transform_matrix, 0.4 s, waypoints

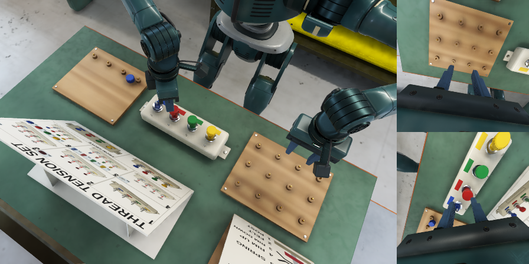R 447 -28 119, 0 0 -100, 74 67 0, 37. L 406 329 129, -1 -1 -100, 1 -100 1, 42. Base. Camera 734 225 706, -38 -21 -90, -53 85 3
right matrix: -0.668 0.745 -0.001 0.447 0.745 0.668 0.001 -0.028 0.002 0.000 -1.000 0.119; gripper: 0.037
left matrix: 1.000 0.008 -0.007 0.406 0.008 -1.000 -0.005 0.329 -0.007 0.005 -1.000 0.129; gripper: 0.042
base: 0.000 0.000 0.000

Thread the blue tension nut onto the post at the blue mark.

right matrix: -0.999 0.032 -0.001 0.432 0.032 0.999 0.002 -0.093 0.001 0.002 -1.000 0.121
left matrix: 1.000 0.009 -0.007 0.406 0.009 -1.000 -0.005 0.329 -0.007 0.005 -1.000 0.129
